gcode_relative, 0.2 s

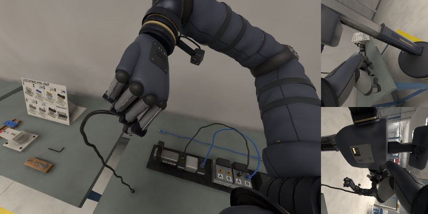R 264 9 584, -7 69 -72, -100 -1 8, 2, tips 17 34 106, 18 58 108, 7 45 63, -10 43 56, -22 41 51. L 162 323 156, 29 -34 -89, 55 82 -14, 16, tips 17 -25 106, 17 -69 107, 7 -44 74, -10 -40 66, -21 -39 59. Base. Camera 129 -20 746, 68 -19 -71, -27 -96 0

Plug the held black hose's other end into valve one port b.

T1 G91 G1 X-0.9 Y-0.2 Z-0.4 A0.0 B0.0 C0.0 S0.0
T2 G91 G1 X0.0 Y0.0 Z0.0 A0.0 B0.0 C0.0 S16.5
M100 (base) -5.0 0.1 -3.6
